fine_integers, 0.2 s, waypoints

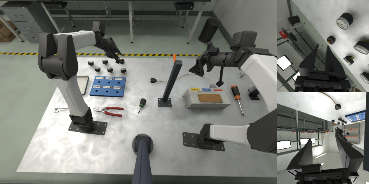R 383 -224 199, 53 68 -51, -84 52 -16, 75. L 512 209 107, 57 -34 -74, -34 72 -60, 27. Camera -91 9 632, 54 7 -84, 13 -99 0
38252,-22431,19855,-11189,18215,4293,7500,51240,20861,10678,-7203,24484,-7183,2669

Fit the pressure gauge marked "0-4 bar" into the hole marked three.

38316,-22345,19822,-11255,18340,4398,7500,51785,21334,9478,-3861,24889,-5442,2668
